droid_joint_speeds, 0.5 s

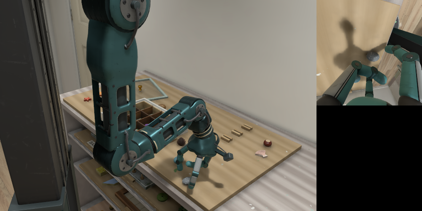R joints -33 -10 114 -11 -79 -155, 293 130 45, -23 -4 -97, -96 -14 23, 72, tips 0 29 103, 45 26 153, -45 26 153. Torso joints 808. Base. Camera 58 -644 694, 14 88 -45, 99 -16 -1

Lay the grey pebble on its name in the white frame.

[0.00, 0.00, -0.02, 0.00, 0.02, 0.01, 0.51, 0.000, 0.001, 0.004, 0.000, 0.000, 0.000, 0.000, 0.000, 0.000, 0.000, 0.000, 0.000, 0.000]
